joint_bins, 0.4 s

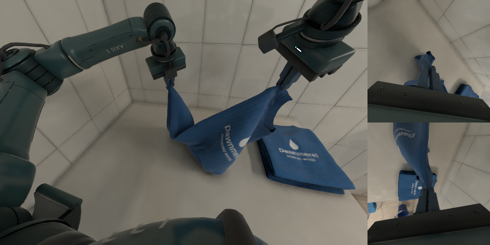R joints 120 32 -89 100 -88 95 -55, 492 -118 1202, 46 -7 -89, 76 55 35, 3. L joints 104 44 -82 101 -105 96 -83, 542 220 1137, 47 14 -87, 63 -74 22, 6. Torso joints 403. Base. Head 18 40. Camera 110 26 1341, 73 24 -64, 31 -95 0

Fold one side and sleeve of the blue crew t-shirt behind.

138 141 127 123 122 124 131 4 141 139 137 133 123 139 159 2 127 128 128 128 128 128
